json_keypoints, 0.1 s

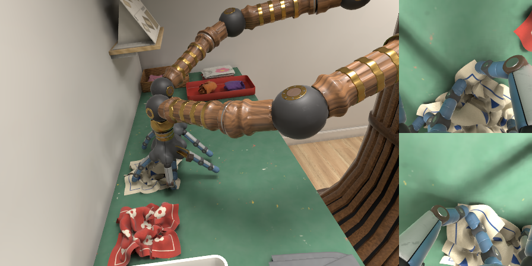R 815 -79 18, 0 -1 -100, 41 91 -1, 0, tips 0 -6 178, 153 0 151, 0 13 179, -141 0 161. L 815 72 18, -1 -1 -100, 6 100 -1, 28, tips 0 36 178, 152 0 151, 0 -11 178, -140 0 160. Base. Camera 708 800 644, 0 -85 -52, -99 7 -10
{"right": {"points": [815.3, -77.3, 138.4, 810.7, -88.0, 18.5, 818.8, -69.7, 18.3], "thumb": [0.0, -5.6, 178.0], "index": [152.6, -0.1, 150.9], "middle": [0.2, 13.0, 178.6], "ring": [-140.5, 0.0, 160.5]}, "left": {"points": [815.9, 72.3, 138.2, 816.6, 95.6, 18.1, 813.8, 47.5, 18.4], "thumb": [0.0, 36.4, 178.0], "index": [152.2, 0.2, 151.4], "middle": [-0.4, -11.4, 178.5], "ring": [-140.5, -0.1, 160.3]}, "base": [0.0, 0.0, 0.000]}

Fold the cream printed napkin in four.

{"right": {"points": [815.2, -76.5, 136.7, 810.8, -86.7, 16.8, 818.9, -68.4, 16.6], "thumb": [0.0, -4.7, 176.0], "index": [152.9, -0.2, 150.9], "middle": [0.2, 12.9, 178.9], "ring": [-140.5, 0.0, 160.6]}, "left": {"points": [816.0, 73.0, 136.5, 816.7, 96.7, 16.3, 813.8, 47.9, 16.6], "thumb": [0.0, 37.4, 179.0], "index": [152.3, 0.2, 151.4], "middle": [0.0, -11.9, 178.9], "ring": [-139.9, -0.1, 160.0]}, "base": [-0.1, 0.0, 0.000]}
